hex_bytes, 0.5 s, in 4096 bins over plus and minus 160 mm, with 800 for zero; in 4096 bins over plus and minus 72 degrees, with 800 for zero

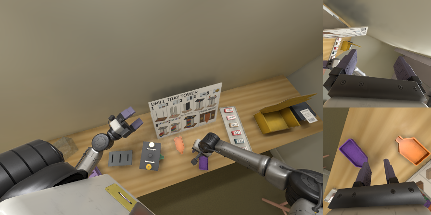R 216 793 46, -11 98 -18, -86 0 51, 34. L -120 549 184, 76 -4 65, -21 -96 18, 94. Base. Camera 866, 0 92 39, 100 0 0

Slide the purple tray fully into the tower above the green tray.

62662186B8707B45AFA32800800800800800800000800800800
